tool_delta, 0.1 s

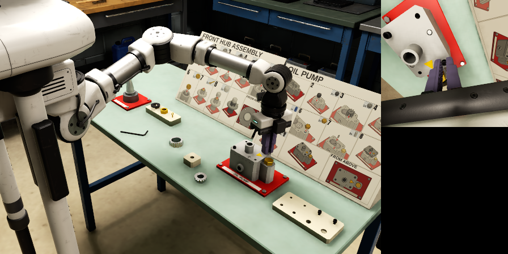R 233 622 925, 0 100 0, 89 0 46, 9. Base. Camera 717, 0 51 86, 100 -1 0

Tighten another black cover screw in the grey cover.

R500501500499500557491 B500500500
